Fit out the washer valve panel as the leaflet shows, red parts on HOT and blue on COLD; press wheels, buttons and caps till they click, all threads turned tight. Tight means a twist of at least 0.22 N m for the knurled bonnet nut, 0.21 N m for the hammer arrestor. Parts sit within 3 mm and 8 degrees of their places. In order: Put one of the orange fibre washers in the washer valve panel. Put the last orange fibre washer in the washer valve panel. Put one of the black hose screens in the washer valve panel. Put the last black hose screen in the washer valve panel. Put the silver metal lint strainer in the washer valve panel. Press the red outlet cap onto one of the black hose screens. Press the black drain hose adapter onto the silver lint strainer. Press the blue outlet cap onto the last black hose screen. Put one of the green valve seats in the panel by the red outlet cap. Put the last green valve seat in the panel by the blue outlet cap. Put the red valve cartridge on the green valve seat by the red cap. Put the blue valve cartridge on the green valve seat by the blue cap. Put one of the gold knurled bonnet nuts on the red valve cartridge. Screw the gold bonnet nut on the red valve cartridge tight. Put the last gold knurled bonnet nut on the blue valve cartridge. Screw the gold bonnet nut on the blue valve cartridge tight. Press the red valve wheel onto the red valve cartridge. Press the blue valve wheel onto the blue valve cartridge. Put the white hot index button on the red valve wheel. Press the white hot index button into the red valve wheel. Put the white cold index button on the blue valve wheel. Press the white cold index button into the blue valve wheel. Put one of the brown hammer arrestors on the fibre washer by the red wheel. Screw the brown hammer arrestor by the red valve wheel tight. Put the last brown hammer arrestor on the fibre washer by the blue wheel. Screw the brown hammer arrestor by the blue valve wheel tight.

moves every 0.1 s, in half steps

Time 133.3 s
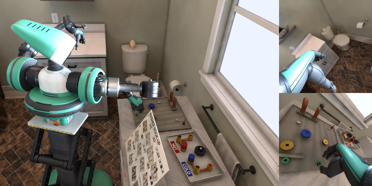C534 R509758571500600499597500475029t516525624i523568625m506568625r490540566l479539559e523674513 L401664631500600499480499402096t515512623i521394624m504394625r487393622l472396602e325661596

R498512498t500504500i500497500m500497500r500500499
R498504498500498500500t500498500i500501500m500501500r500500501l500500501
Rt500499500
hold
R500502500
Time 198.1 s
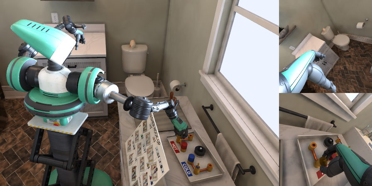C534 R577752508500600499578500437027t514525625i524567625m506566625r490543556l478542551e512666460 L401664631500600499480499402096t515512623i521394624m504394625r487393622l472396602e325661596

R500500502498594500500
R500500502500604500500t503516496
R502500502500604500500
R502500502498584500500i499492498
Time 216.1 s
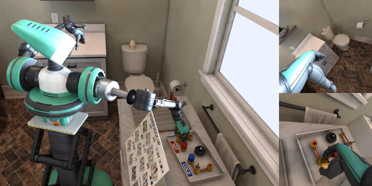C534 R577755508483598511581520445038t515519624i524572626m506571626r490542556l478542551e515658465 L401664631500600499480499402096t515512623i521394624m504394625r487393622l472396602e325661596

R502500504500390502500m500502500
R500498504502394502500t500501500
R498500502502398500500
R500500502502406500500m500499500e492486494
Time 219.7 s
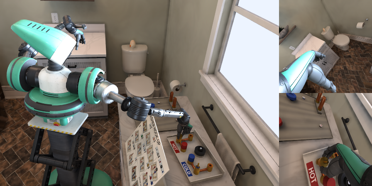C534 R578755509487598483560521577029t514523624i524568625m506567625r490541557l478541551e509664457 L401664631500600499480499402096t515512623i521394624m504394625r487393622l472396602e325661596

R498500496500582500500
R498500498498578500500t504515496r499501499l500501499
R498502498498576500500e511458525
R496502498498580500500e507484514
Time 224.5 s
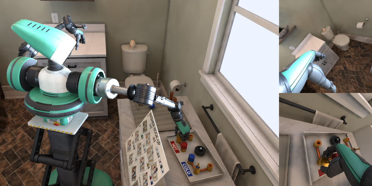C534 R578755509483598510583520449027t513526624i526565625m507569625r490542556l478542551e515652467 L401664631500600499480499402096t515512623i521394624m504394625r487393622l472396602e325661596

R498500494498554502500t508538484i495482493r500501499
R496500494500554500500
R494500492500554500500
R492500492498548502500
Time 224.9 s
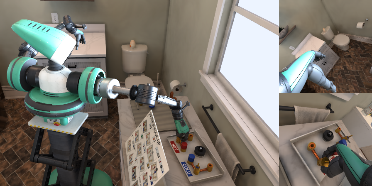C534 R578755509489598516558520421026t512526624i525565625m507569625r490543556l478542551e517655471 L401664632500600499480499402096t515512623i521394624m504394625r487393622l472396602e325661596

R492500494498534502500t511538484m499480492
R492498494500524502500
R498498498500490500500
hold
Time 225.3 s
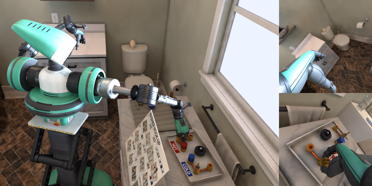C534 R578755509490598516555519418026t514526624i524564625m507569625r490543556l478542551e518656472 L401664631500600499480499402096t515512623i521394624m504394625r487393622l472396602e325661596

hold
hold
hold
R500500500500500500500
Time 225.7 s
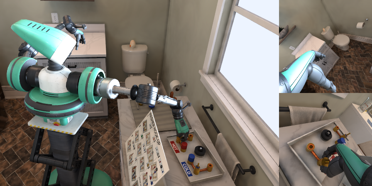C534 R578755509490598516555519419026t514526624i524564625m507569625r490543556l478542551e518655472 L401664631500600499480499402096t515512623i521394624m504394625r487393622l472396602e325661596

Rt510538483i497484495
hold
hold
Rt505524492i498490497m499488496
R498498498t500504499i500498499m500498499
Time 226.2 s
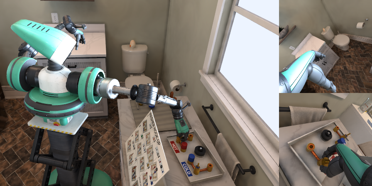C534 R578755509490598516556519419026t516526624i524564625m506569625r490543556l478542551e518656472 L401664631500600499480499402096t515512623i521394624m504394625r487393622l472396602e325661596

R496496498502502502500t499499500i500501500m500501500
Rt499499500i500501500m500501500
Rt500498500i499502500m500501500
R498498500t500498500i499502500m500502500
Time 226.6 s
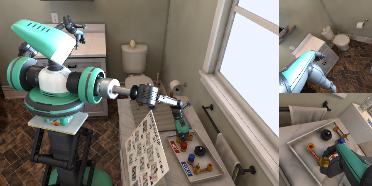C534 R578755509490598517555520419032t515523624i524568625m506571625r490543556l478542551e518655472 L401664631500600499480499402096t515512623i521394624m504394625r487393622l472396602e325661596

Rt500493500i499507500m500507500r500498502l500499502
Rt500494500i499508500r500499504l500499503
Rt500497500m500503500r500497505l501498506
Ri500503500m500498500r500499506l501499504
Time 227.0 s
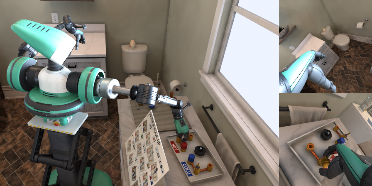C534 R578755509490598517555520419044t515517624i523576625m506577625r490541560l478540555e518655472 L401664631500600499480499402096t515512623i521394624m504394625r487393622l472396602e325661596

Rt500501500i501500500
Rr500501504l500500502
Ri500499500r500500502
Rr500500502l500500502
hold
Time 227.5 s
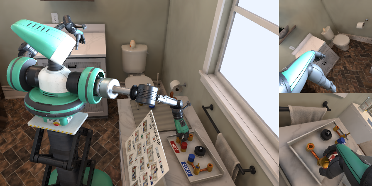C534 R578755509490598517555520419042t515518624i524575626m506575625r490540565l478540558e517655472 L401664631500600499480499402096t515512623i521394624m504394625r487393622l472396602e325661596

R500490500t500497500i500503500m500504500r500500501
R498466502500496500500l501500501
R491440512500486498500i500503500m500503500
R479420529500470496500
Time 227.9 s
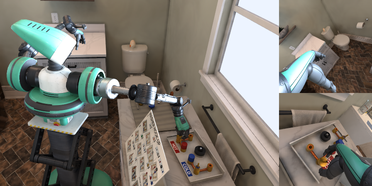C534 R577748510490598516558519421047t515516624i524578626m506578625r490540566l479540559e516653469 L401664631500600499480499402096t515512623i521394624m504394625r487393622l472396602e325661596

R466418550500456496500l500499501
R450434574500446494500
R442458591500442494500
R437480601500438494500
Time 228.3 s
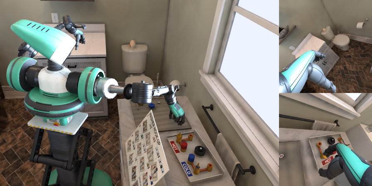C534 R567734525489599512584516449048t515515624i524578625m506578625r490540566l479539560e512647464 L401664631500600499480499402096t515512623i521394624m504394625r487393622l472396602e325661596

R437494603500436494500
R439500599502438494500e513516515
R439504597502438494500
R439508595502438494500
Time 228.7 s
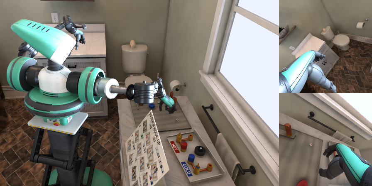C534 R554733547489599506599511494048t515515624i524578625m506578625r490540566l478539560e515650468 L401664631500600499480499402096t515512623i521394624m504394625r487393622l472396602e325661596

R439514595500438494500
R441516595500438494500
R441518595502436494500
R439522595502436494500
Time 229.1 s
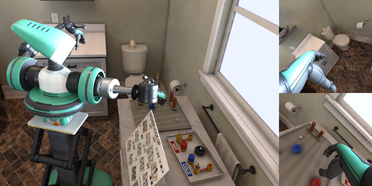C534 R541737568492600502591506541048t515515624i524578625m506578625r490540566l478539560e519655477 L401664631500600499480499402096t515512623i521394624m504394625r487393622l472396602e325661596

R439524597502438494500
R439530597502440494500
R439536595502440494500
R439542593502444494500
